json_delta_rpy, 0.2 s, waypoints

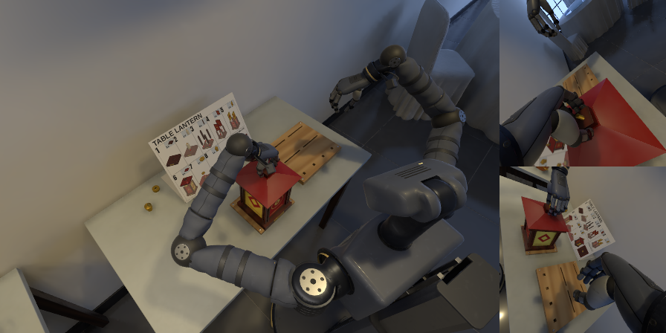R 481 -251 1144, 0 0 -100, 57 82 0, 20, tips 15 30 124, 21 64 126, 4 65 125, -12 65 121, -27 67 109. L 450 95 1051, 0 -1 -100, -22 97 -1, 37, tips 15 -20 125, 21 -72 126, 4 -73 126, -12 -65 122, -28 -68 109. Base. Camera 8 435 1795, 52 -32 -79, -53 -85 0

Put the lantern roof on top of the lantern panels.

{"right": {"position": {"x": -0.9, "y": 0.7, "z": -0.4}, "grip": 0.20, "thumb": {"thumb_x": 0.0, "thumb_y": 0.1, "thumb_z": 0.0}, "ring": {"ring_x": 0.0, "ring_y": -0.7, "ring_z": 0.0}}, "left": {"position": {"x": -0.1, "y": 0.0, "z": 0.2}, "rotation": {"roll": 0.5, "pitch": 0.0, "yaw": 0.0}, "grip": 0.49, "thumb": {"thumb_x": 0.0, "thumb_y": 7.0, "thumb_z": 0.0}, "index": {"index_x": 0.0, "index_y": -7.0, "index_z": 0.0}, "middle": {"middle_x": 0.0, "middle_y": -7.0, "middle_z": 0.0}, "ring": {"ring_x": 0.0, "ring_y": -9.0, "ring_z": 0.0}, "little": {"little_x": 0.5, "little_y": -9.0, "little_z": 0.0}}, "base": {"forward": -0.1, "left": 0.0, "turn_left": 0.0}}
